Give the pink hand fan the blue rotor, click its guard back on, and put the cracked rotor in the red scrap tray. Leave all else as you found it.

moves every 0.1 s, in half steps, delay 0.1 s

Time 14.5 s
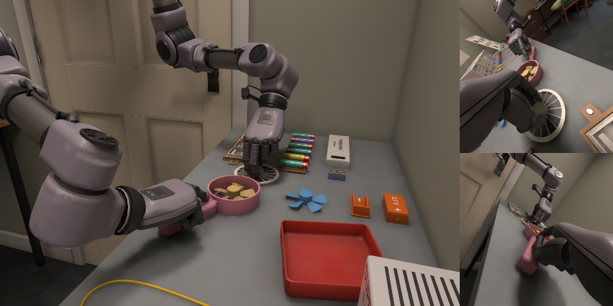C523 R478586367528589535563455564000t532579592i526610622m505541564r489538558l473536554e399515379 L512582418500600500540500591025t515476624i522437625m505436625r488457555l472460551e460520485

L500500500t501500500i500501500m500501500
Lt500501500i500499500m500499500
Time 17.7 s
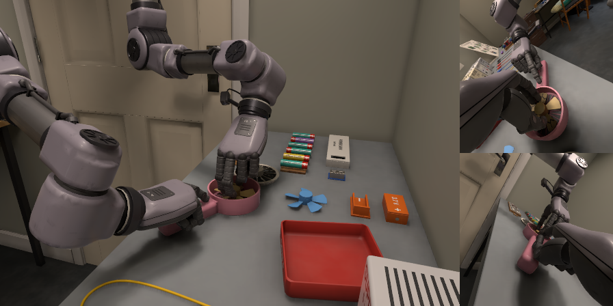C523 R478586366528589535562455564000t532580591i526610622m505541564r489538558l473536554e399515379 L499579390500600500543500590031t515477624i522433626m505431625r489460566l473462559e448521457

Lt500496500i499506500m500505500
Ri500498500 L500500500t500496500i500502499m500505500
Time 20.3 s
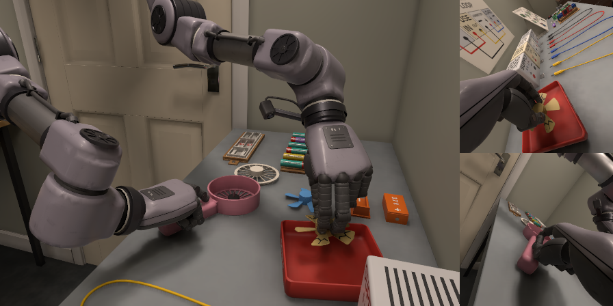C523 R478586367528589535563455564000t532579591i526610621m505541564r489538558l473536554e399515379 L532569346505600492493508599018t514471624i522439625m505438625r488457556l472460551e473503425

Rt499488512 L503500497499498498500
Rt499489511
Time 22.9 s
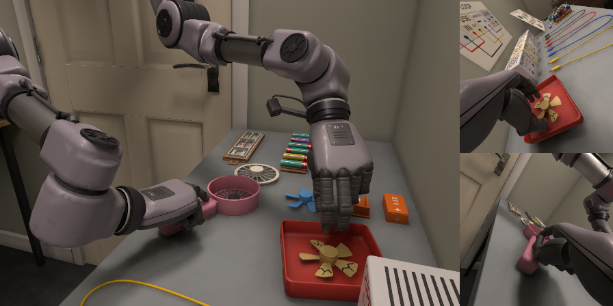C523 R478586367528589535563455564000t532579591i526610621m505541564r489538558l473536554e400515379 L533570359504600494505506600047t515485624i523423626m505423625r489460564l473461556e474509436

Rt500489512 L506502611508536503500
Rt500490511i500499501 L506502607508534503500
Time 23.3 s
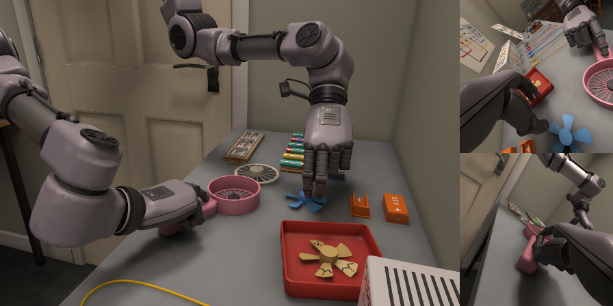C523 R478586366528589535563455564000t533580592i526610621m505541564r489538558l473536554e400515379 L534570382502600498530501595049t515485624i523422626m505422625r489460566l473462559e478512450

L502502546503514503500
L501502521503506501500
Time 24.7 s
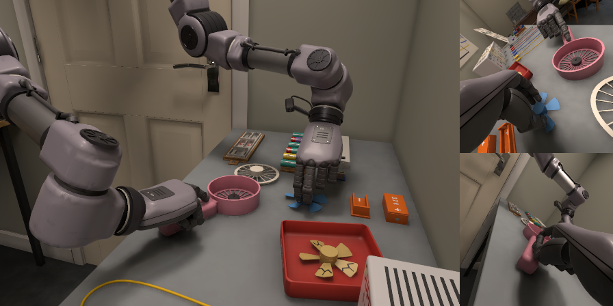C523 R478586366528589535563455564000t532580591i526610621m505541564r489538558l473536554e400515379 L534582390500600500539500592028t515476624i522434626m505432625r489460566l473462559e482511451

Lt500496500i499506500m500505500
Lt500498500m500505500
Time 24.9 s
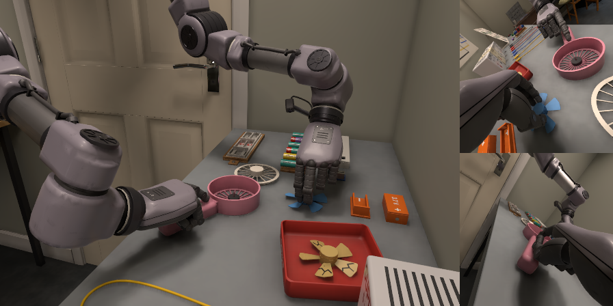C523 R478586366528589535562455564000t532580591i526610621m505541564r489538558l473536554e400515379 L534582390500600500539500592023t515474625i522437626m505435625r489460566l473462559e481511451

Rt499487513 Lt500501500i500501499m500505500
Lm500505500
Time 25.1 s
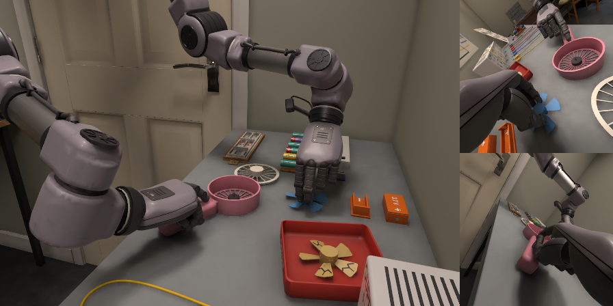C523 R478586366528589535563455564000t532579591i526610621m505541564r489538558l473536554e400515379 L534582390500600500539500592021t515474625i522438626m505438625r489460566l473462559e481511451

Ri500498501 Lt500491498i499506498m500502499
Rt499488513 Lt502479494i499512497m500505497r500499498l500500498
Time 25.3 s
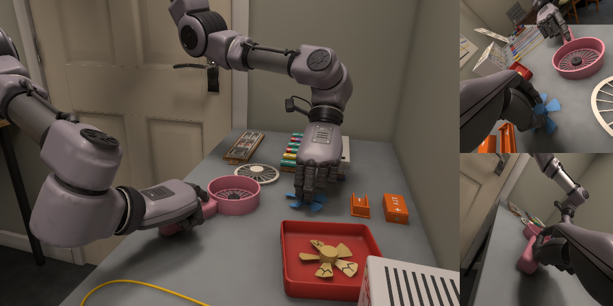C523 R478586367528589535563455564000t532579591i526610621m505541564r489538558l473536554e400515379 L534582390500600500539500592022t515476625i522439625m505440626r489460566l473462559e481511451

Lt502478494m500505497r500500497
L500498500t503476493i499513496m500509496l500500497
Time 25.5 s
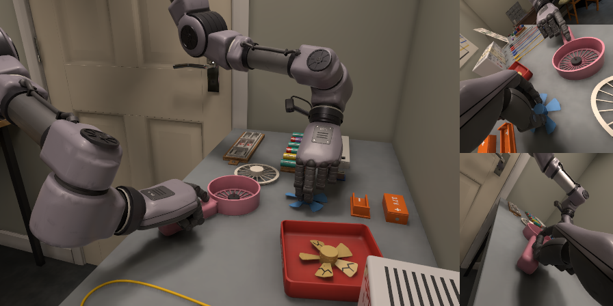C523 R478586367528589535563455564000t532579591i526610621m505541564r489538558l473536554e400515379 L534582390500600500539500592019t515473624i522440626m505439625r489460565l473462558e481511451

L500488500i499514495r500500497
Rt499489511 L498476501r500500497l500500498
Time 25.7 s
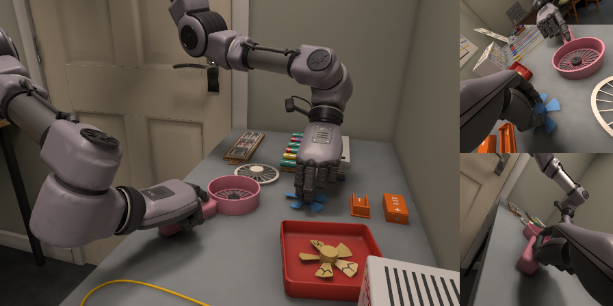C523 R478586367528589535563455564000t532579592i526610621m505541564r489538558l473536554e400515379 L534582390500600500539500592018t515472624i522440626m505439625r489460563l473462557e481511451

Ri500499501 L490454502l500500498
L475442501500502500500r500500497l500500498
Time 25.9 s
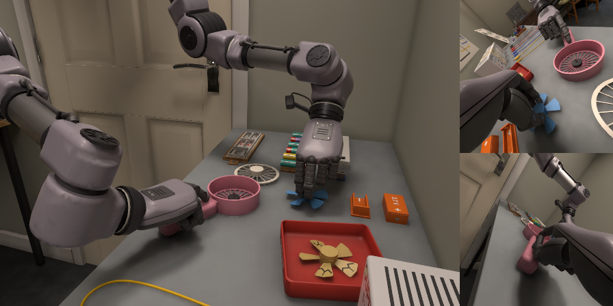C523 R478586367528589535563455564000t532579592i526610621m505541564r489538558l473536554e400515379 L534578390500600500539500592018t515472624i522440626m505439625r489460561l473462556e480512453

Rt499489511 L444454500t503476492i499515494m500510495l500499498
Ri500499500 L417476501501504502500t503473491i499516494m500511495r500499497l500499498
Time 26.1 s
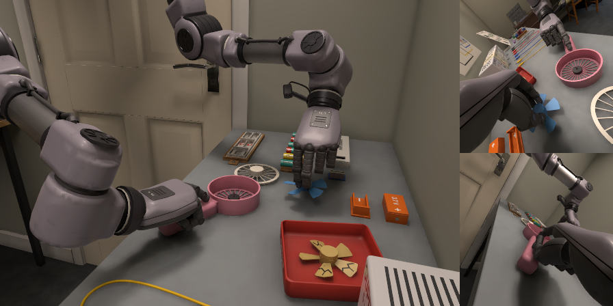C523 R478586367528589535562455564000t532579592i526610622m505541564r489538558l473536554e399515379 L531572390501600500539500592018t515472624i522440626m505439625r489460560l473462554e475515455

L398490502501504502500t504470489i499518493m500513494l500499498
L397498500500504500500t504469488r500499498l500499498
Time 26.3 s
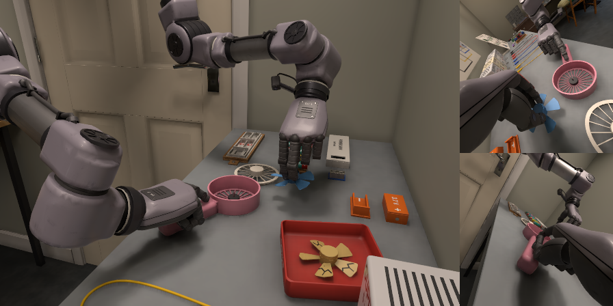C523 R478586367528589535562455564000t532579592i526610622m505541564r489538558l473536554e400515379 L521570390500600500541500591018t515472624i522440626m505440625r488459558l473461553e465518457

Rt499489510 L408502500r500499498
L417502501501504502500t504469488r500499499l500499499
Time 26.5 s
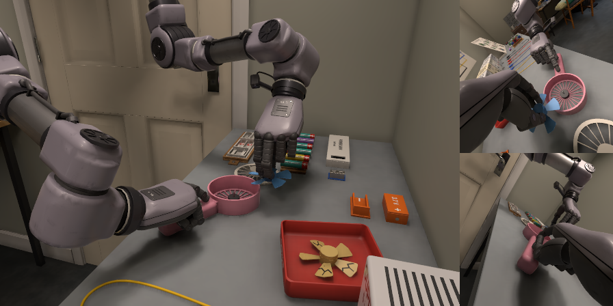C523 R478586367528589535563455564000t532579591i526610621m505541564r489538558l473536554e400515379 L510569390501600500542500591017t515472624i522440626m505440625r488459557l472461552e455520457

L441500501
Rt499489511 L466500500t504472490m500512495r500499499l500499499
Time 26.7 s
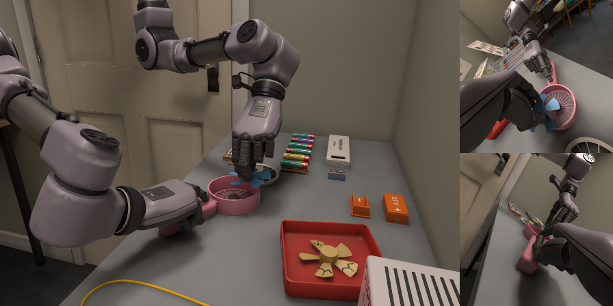C523 R478586366528589535563455564000t532580590i526610621m505541564r489538558l473536554e400515379 L502570390500600500543500590017t515472624i522440626m505440625r488458556l472460551e449520457

L483500500t503478493i499514495m500509496
hold
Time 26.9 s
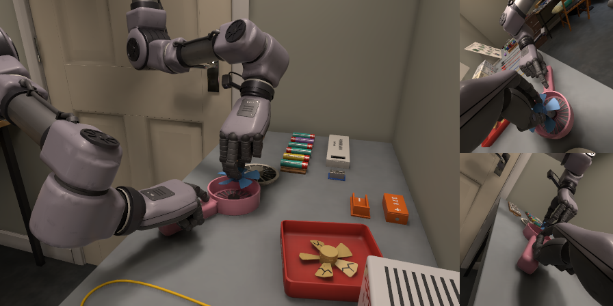C523 R478586367528589535563455564000t532580590i526610621m505541564r489538558l473536554e400515379 L499570390500600500543500590018t515472624i522440626m505440625r488458556l472460551e447520456

Rt500490511
hold
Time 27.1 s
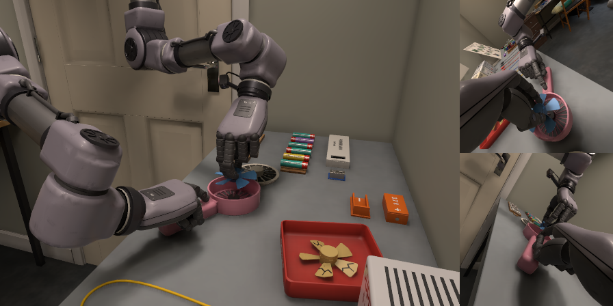C523 R478586366528589535563455564000t532580590i526610621m505541564r489538558l473536554e400515379 L499569390500600500543500590018t515472624i522440626m505439625r488457555l472459551e447520456

L500502500
L500512500499500503500
L498522501498500507500
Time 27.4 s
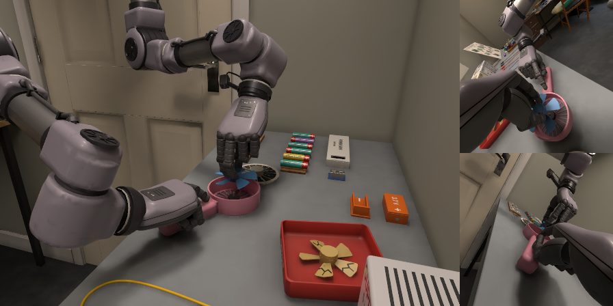C523 R478586366528589535563455564000t532580590i526610621m505541564r489538558l473536554e400515379 L499570390500600500543500590018t515472624i522440626m505439625r488457555l472459551e447520456

Rt499490511 L499528503498500507500
L500530500498500505500
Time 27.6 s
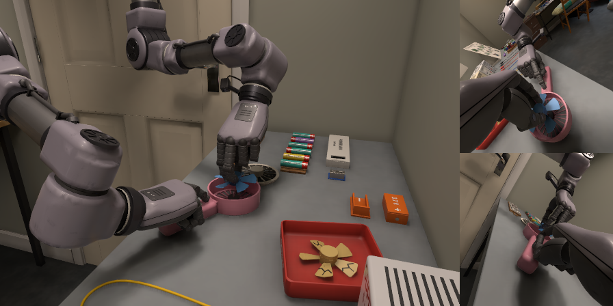C523 R478586366528589535563455564000t532580590i526610621m505541564r489538558l473536554e400515379 L498573390497600500543502590018t515472624i522440626m505439625r488457555l472459551e449521457

L500526500
L500522500
